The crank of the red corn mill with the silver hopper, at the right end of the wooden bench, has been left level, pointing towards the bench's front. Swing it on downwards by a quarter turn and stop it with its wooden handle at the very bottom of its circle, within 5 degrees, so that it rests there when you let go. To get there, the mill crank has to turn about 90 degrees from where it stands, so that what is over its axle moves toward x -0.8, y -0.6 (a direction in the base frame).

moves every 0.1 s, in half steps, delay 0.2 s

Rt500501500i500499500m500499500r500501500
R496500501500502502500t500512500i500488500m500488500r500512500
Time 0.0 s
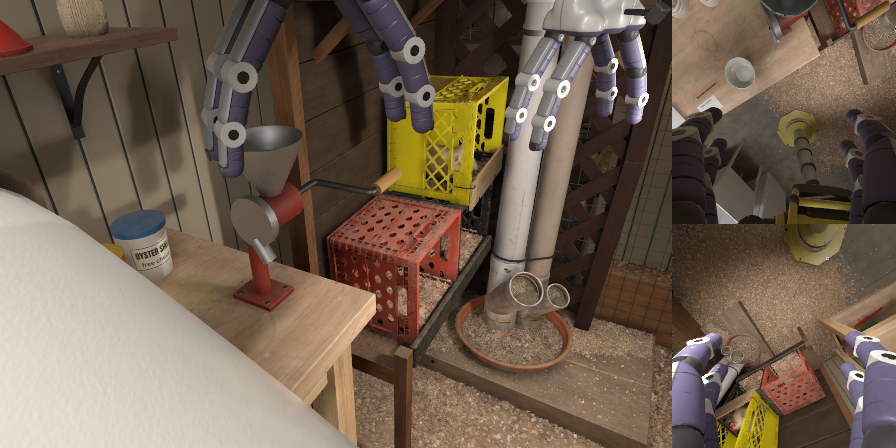C529 R601568456500600500410500456202t529383735i529616735m471616735r471384735e704505403 L493542382500600500590500544202t529617735i529383735m471383735r471617735e446481276

R490500501499506504500
R484502502499508506500t500510499i500490499m500490499r500510499
R478502503499510506500t500506499i500490499m500490499r500510499
R472502502499512508500t500505500i500489500m500489500r500511500
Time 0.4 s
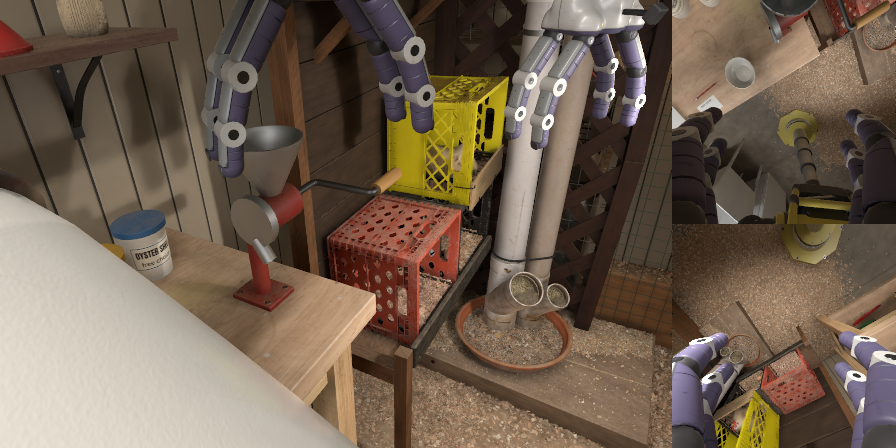C529 R599569456498600499409498459182t529396735i529604735m471604735r471396735e704505403 L493542382500600500590500544202t529617735i529383735m471383735r471617735e446481276

R464500503497512510500t500506500i500488500m500488500r500512500
R460498503497514510500t500508500i500488500m500488500r500512500
R456498504497516510500t500508500i500488500m500488500r500512500
R450496503498516512500t500508500i500488500m500488500r500512500
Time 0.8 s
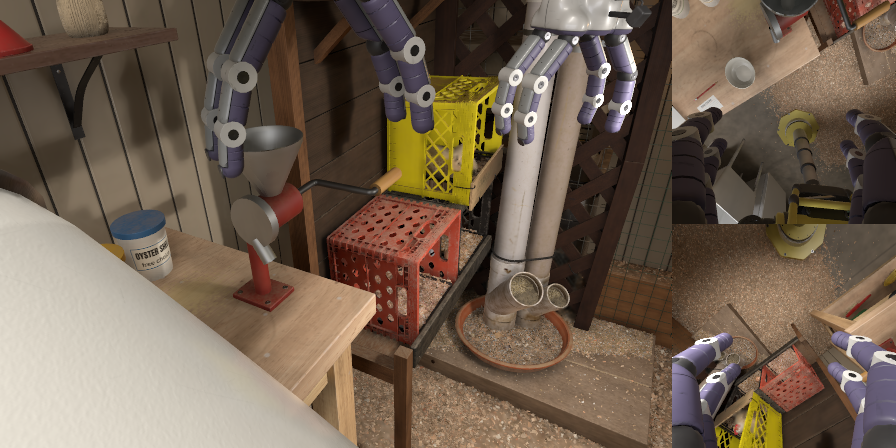C529 R592569456492600498406491468158t529405734i529589734m471589734r471411734e702506404 L493542382500600500590500544202t529617735i529383735m471383735r471617735e446481276

R448496503498516514500t500508500i500488500m500488500r500512500
R444496504498518514500t500509500i500488500m500488500r500512500
R442494504498518514500t500510500i500488500m500488500r500512500
R438492504500518514500t500510500i500488500m500488500r500512500
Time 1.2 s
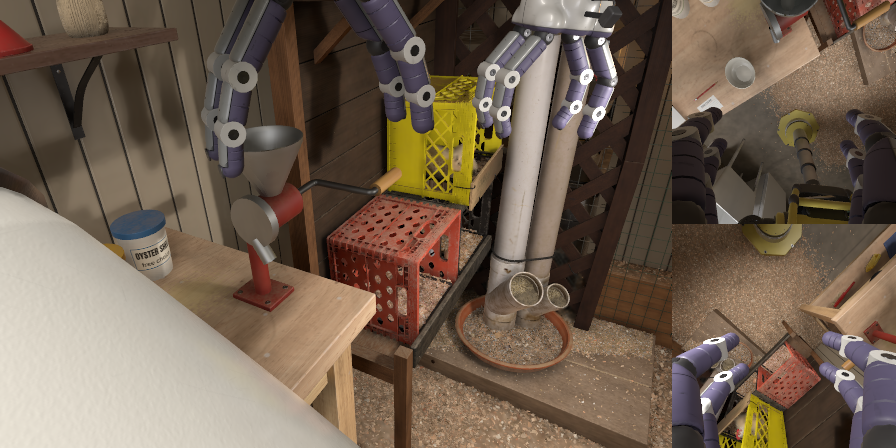C529 R582568457484599498404484478135t529414734i529575734m471575734r471425734e698507405 L493542382500600500590500544202t529617735i529383735m471383735r471617735e446481276

R436492505500520516500t500510500i500488500m500488500r500512500
R434494505498520516500t500510500i500488500m500488500r500512500
R434494505498520516500t500511500i500488500m500488500r500512500
R432496503498520516500t500512500i500488500m500488500r500512500
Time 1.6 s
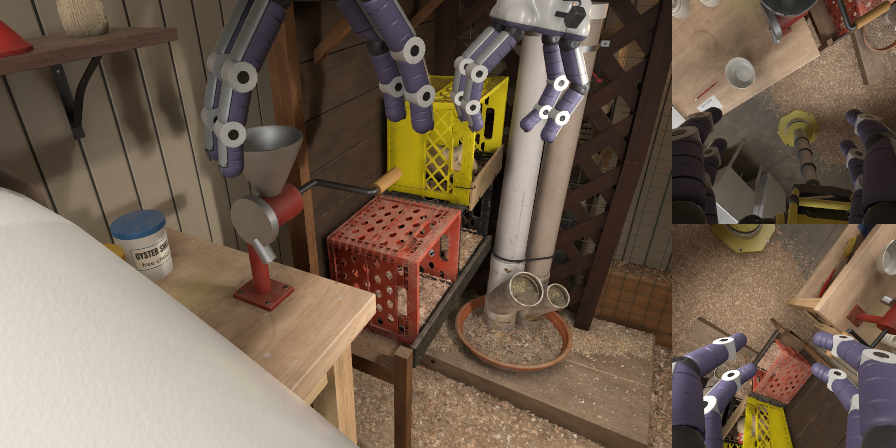C529 R567566458474596499404474495103t529429734i529558734m471558734r471442734e692508405 L493542382500600500590500544202t529617735i529383735m471383735r471617735e446481276

R432496503498520518500t500512500i500488500m500488500r500512500
R434498503498520518500t500512500i500488500m500488500r500512500
R436500505498520516500t500512500i500488500m500488500r500512500
R436500505498520516500t500512500i500488500m500488500r500512500
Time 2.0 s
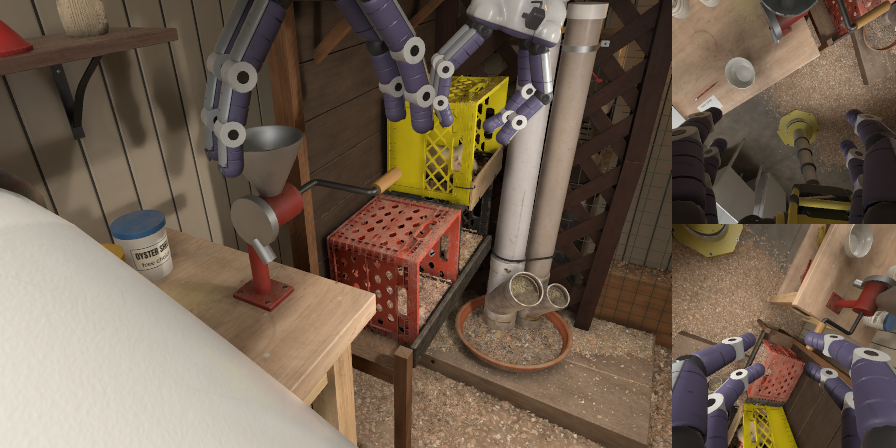C529 R554565459465594501407465507077t529443734i529545735m471545735r471455735e687509406 L493542382500600500590500544202t529617735i529383735m471383735r471617735e446481276

R438504504500520516500t500512500i500488500m500488500r500512500e488498498
R440508504500520516500t500512500i500488500m500488500r500512500e488480487
R442514502498518516500t500512500i500488500m500488500r500512500e482452470
R448516503498516514500t500512500i500495500m500495500r500505500e478434455
